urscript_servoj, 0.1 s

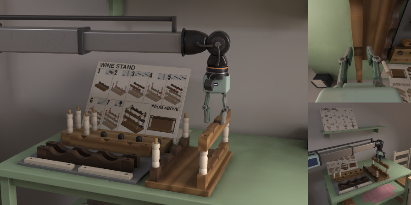R joints -9 91 286 280 0 -91 98, 1062 169 980, 0 0 -100, -100 -2 0, 37. Torso joints 707. Camera 1332 -1122 1336, -33 92 -23, 94 34 1
servoj([-0.1651, 1.5823, 0.286, 0.280, -0.0002, -1.5800, 1.7190])
rq_move(157)
set_torso([0.707])

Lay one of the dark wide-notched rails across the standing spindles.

servoj([-0.1614, 1.6113, 0.267, 0.261, 0.0002, -1.6089, 1.5608])
